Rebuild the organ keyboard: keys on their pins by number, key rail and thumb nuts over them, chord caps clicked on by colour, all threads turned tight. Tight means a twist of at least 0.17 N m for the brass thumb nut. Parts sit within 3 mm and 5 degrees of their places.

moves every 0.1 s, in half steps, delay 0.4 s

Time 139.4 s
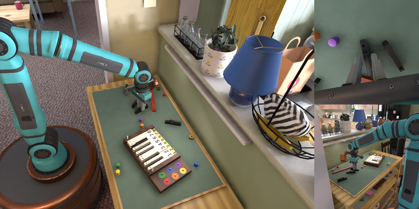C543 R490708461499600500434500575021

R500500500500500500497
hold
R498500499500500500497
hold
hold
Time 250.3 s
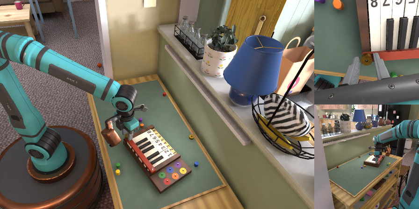C543 R477699405500600500570500428031

R497502501498500499496
hold
R497502501500504500500
R497502501500528500500
R497502501500550500500
R497502501500548500500
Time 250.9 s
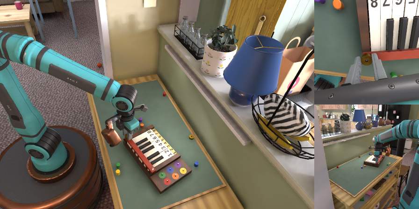C543 R477699405500600500570500428024

R499502502500530500500
hold
R499500502500502500506
hold
hold
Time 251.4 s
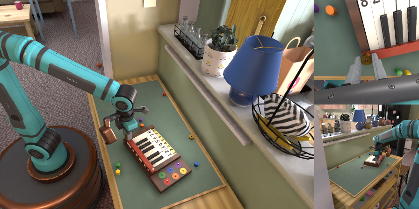C543 R477699405500600500552500415024

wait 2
R499502502500516500500
R499502502500532500500
R499500502500532500500
hold
R497500501500506500506
hold
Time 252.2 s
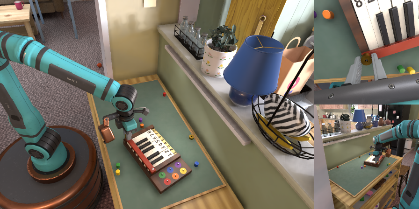C543 R477699405500600500544500410023

hold
hold
R497500501500500500506
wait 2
R497500501500510500500
R497500501500520500500
R497500501500520500500
hold
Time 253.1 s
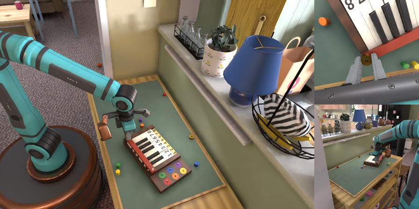C543 R477699405500600500535500406022

hold
hold
R499502502500504500510
R499502502500504500508
hold
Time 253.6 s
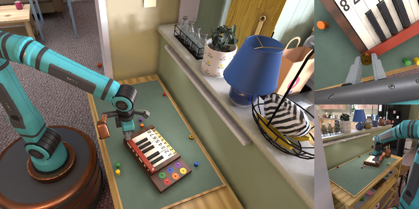C543 R477699405500600500527500404022

hold
hold
hold
R497488501
R497478501
R500474500500496500500
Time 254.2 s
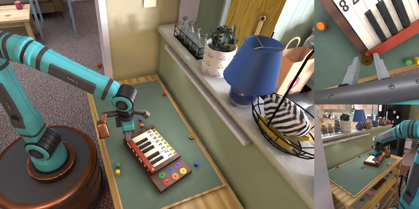C543 R477699405500600500526500403030

R502482501500492500500
R508488502500482500500
R512490503499474497500
R518490504499462497500
R521492504498456496500
R523494505497452498500
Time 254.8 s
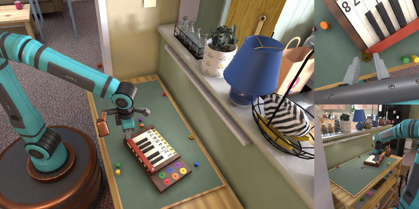C543 R477696405500600500528500404030

R523496505497450498500
R523496505497450498500
R524494503497450498500
R524494503497450498500
R524496503497450498500
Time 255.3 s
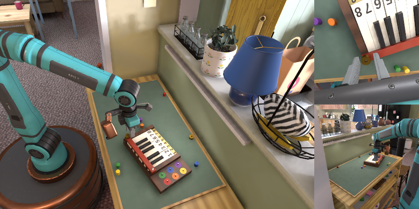C543 R482694406502600499554498416030

R523498505497450498500
R523498505497450498500
R523498505496450500500
R524498503496450500500
R524498503496452500500
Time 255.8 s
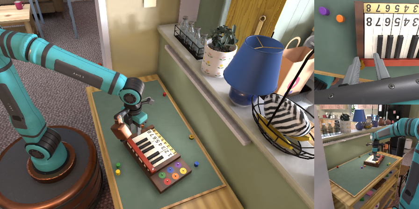C543 R487692406503600497581496441030

R523498505496452500500
R523498505494452499500
R523498505494450499505
R524498503494450499500
R524498503496450500500
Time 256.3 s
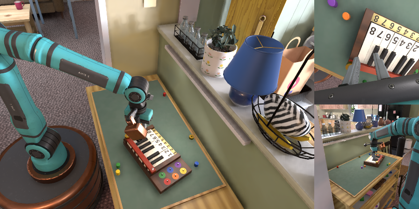C543 R492692407505600496596494474030

R524500503496450500500
R523500505496450500500
R523500505496450500500
R523500505493450500500
R523500505493452500500
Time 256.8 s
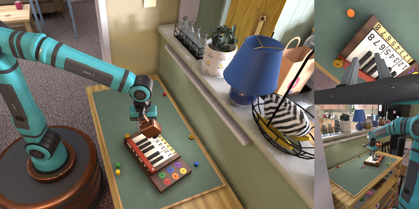C543 R497691408507600494599494510035

R523500505493452500500
R524500503495452501500
R524500503495450501500
R524502503495450501500
R524502503493450500500
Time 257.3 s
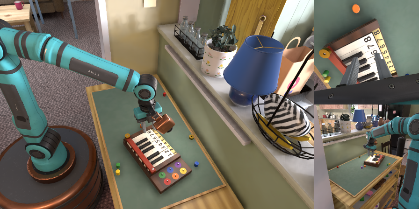C543 R503691409509599492589496546035

R524502503493452500500
R523502505493452500500
R523502505492450502500
R523502505492450502500
R524500503492450502500
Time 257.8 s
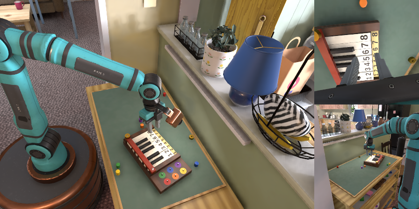C543 R508691409511599491567499574035

R524500503492452502500
R524500503492452502500
R523502505492452502500
R523504505492450502500
R524504503491450504500
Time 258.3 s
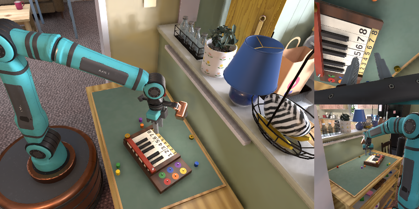C543 R513691410513599490536505593035

R524504503491450504500
R524504503491452504500
R521502504491452504500
R521502504491452504500
R523502505491452504500
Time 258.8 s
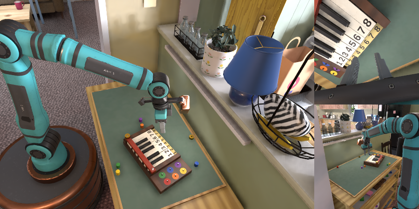C543 R519692411514598488501512599035

R524504503491452504500
R524504503491452504500
R524504503491450504500
R524504503489450503500
R524504503488452504500
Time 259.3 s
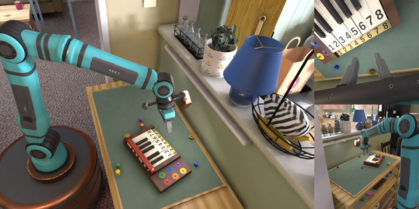C543 R524692412516598487466518592035

R522506502488452504500
R522506502490452505500
R522506502490452505500
R524504503490452505500
R523504505488452504500
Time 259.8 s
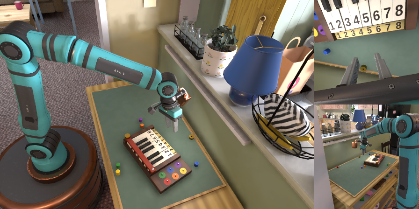C543 R529693413518597485435523573035

R523504505488452504500
R523506505488452504500
R524506503487452506500
R524508503487452506500
R524506503487452506500
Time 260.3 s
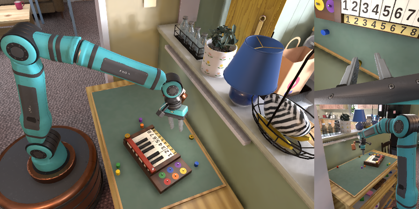C543 R534694414520597484413525543035

R524506503487452506500
R524506503487452506500
R522508502487452506500
R521508504487454506500
R521506504487454506500
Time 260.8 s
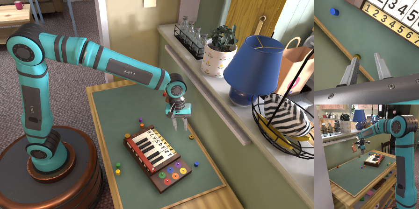C543 R540695414522596482403523508035

R524506503486454508500
R524508503486452508500
R522510502486454508500
R515508502492468505500
R507504500496484502500
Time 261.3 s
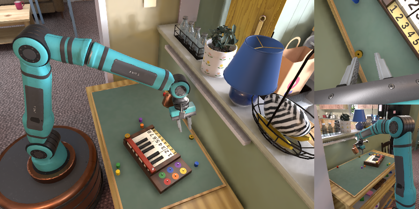C543 R545696415524595481406518473035

R500500500
hold
hold
hold
hold
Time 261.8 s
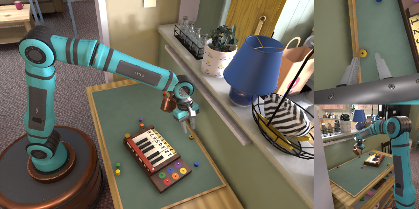C543 R549698416525595480415511449035

R497500498
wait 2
R507504500495484501500
R516506500491468504500
R522510502487456506500
R522512502486456508500
R518516502487462506500
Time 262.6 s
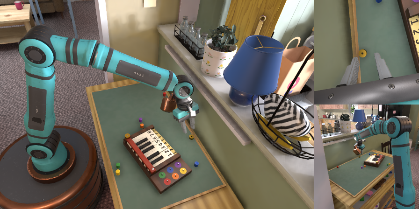C543 R549698416525595480415511448035

R515520502490468505500
R508520502493480503500
R503516502496488502500
R500510500
hold
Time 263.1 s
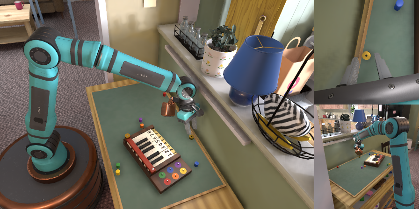C543 R553701416526594479434502425035

R498502499
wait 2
R498512499
R498524499
R498538499
R498542499
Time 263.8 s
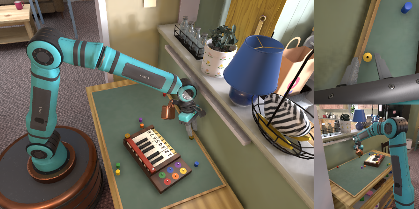C543 R554703417527594478438500422035

R498538499
R498530499
R498518499
hold
hold
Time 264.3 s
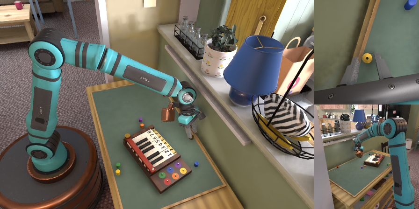C543 R554709417526594478438500422035

hold
R497500501500500500495
hold
R498500499500500500495
hold
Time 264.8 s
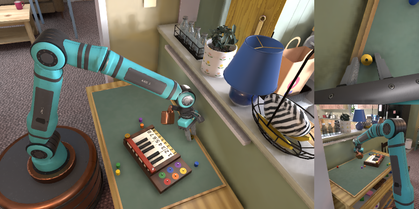C543 R554712416527594478438500422035

R498500499501500498495
hold
R498500499500500500495
R497500498500500500500
R498500499500500500495
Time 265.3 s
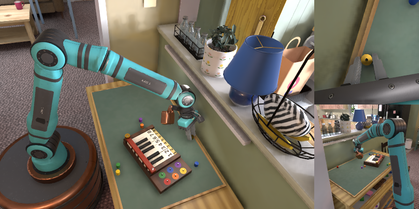C543 R554712416526594478438500422022

R498500499500500500504
R498500499
hold
hold
R497480501
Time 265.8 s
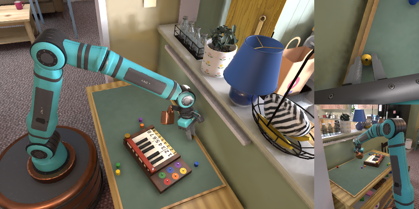C543 R554712416527594479438500422022

R497462498
R493456496
R487462487
R471466471
R455460451
R433452429
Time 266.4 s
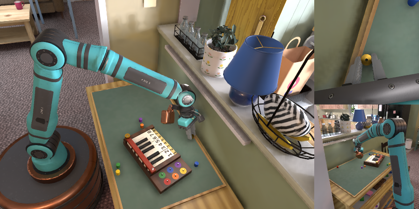C543 R554708416526594478438500422022

R418450412500498500500
R407454403
R403460398
R399468396500498500500
R400474395
